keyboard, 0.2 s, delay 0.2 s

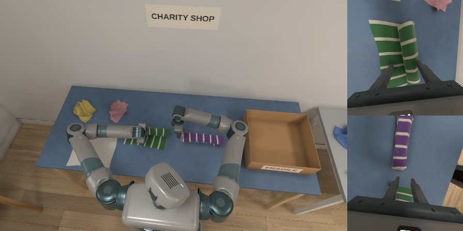R 14 1287 663, 0 100 0, -11 0 -99, 40. L -225 1379 707, 4 91 42, 10 -42 90, 82. Base. Camera 2245, -1 85 53, 100 2 0

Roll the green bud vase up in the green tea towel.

L> r6 s6 k3 z4
